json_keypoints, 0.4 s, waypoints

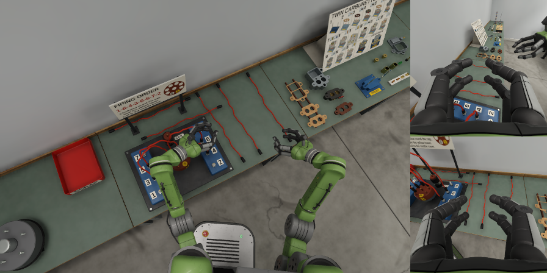R 592 -148 334, 61 57 -56, 67 -74 -3, 40, tips 19 -28 146, 18 28 146, -18 28 147, -18 -28 147. L 570 162 412, 69 -68 -26, -70 -71 0, 22, tips 18 19 147, 18 -19 147, -18 -19 147, -18 19 147. Base. Camera 223 187 1354, 32 0 -95, 7 -100 3
{"right": {"points": [519.7, -216.5, 400.9, 572.4, -126.2, 334.9, 612.4, -170.3, 333.4], "thumb": [18.6, -27.8, 146.5], "index": [18.4, 27.7, 146.4], "middle": [-18.4, 28.0, 146.8], "ring": [-18.4, -27.8, 146.5]}, "left": {"points": [487.9, 243.3, 442.3, 555.4, 146.6, 411.7, 585.2, 176.6, 411.6], "thumb": [18.3, 19.2, 146.7], "index": [18.4, -19.1, 147.0], "middle": [-18.4, -19.3, 146.5], "ring": [-18.4, 19.2, 146.8]}, "base": [0.0, 0.0, 0.000]}

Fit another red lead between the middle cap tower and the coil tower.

{"right": {"points": [572.5, -174.8, 335.1, 599.6, -111.3, 232.6, 636.4, -158.6, 230.5], "thumb": [18.6, -27.9, 146.4], "index": [18.4, 28.5, 146.3], "middle": [-18.4, 28.3, 146.8], "ring": [-18.4, -28.2, 146.5]}, "left": {"points": [487.7, 243.4, 442.3, 555.2, 146.6, 411.8, 584.8, 176.5, 411.8], "thumb": [18.3, 19.5, 146.9], "index": [18.4, -19.7, 146.8], "middle": [-18.4, -20.0, 146.6], "ring": [-18.4, 19.8, 146.8]}}
